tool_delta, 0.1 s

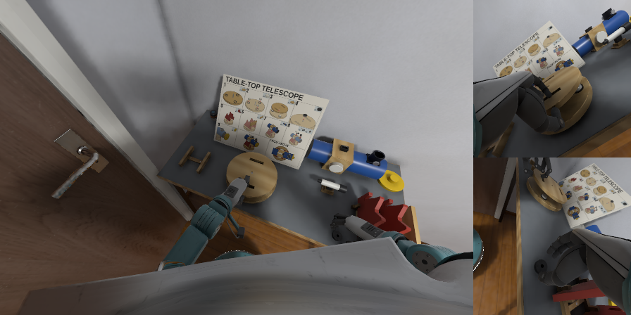R 351 609 100, 0 100 0, -46 0 89, 43, tips 15 18 124, 24 76 125, 6 76 125. L 30 603 249, 29 91 29, -35 39 -85, 16, tips 17 -27 106, 17 -71 109, 7 -45 63. Base. Camera 654, 0 83 56, 100 0 0

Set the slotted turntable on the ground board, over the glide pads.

R500500500500500500501t500500500i500500500m500500500 L500501502501500500485t500485496i504521485m500500500 B500500500
